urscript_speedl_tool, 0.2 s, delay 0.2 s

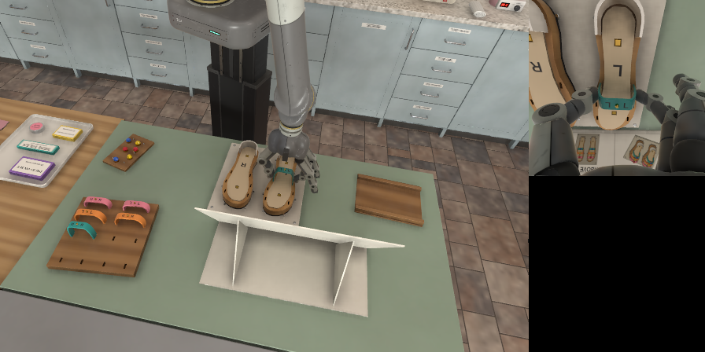R 103 776 700, 0 100 0, 98 0 -20, 54, tips 0 -40 175, 30 95 176, 0 38 177, -30 95 176. Base. Camera 847, 4 75 66, 100 -6 0

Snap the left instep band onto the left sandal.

speedl(in_tool([-0.001, 0.000, -0.002, 0.00, 0.00, 0.00]), a=5)
rq_move(151)
set_thumb([0.000, -0.022, 0.001])
set_index([0.000, 0.000, 0.000])
set_middle([0.000, 0.025, 0.001])
set_ring([0.000, 0.000, 0.000])
set_base([0.000, 0.000, 0.00])
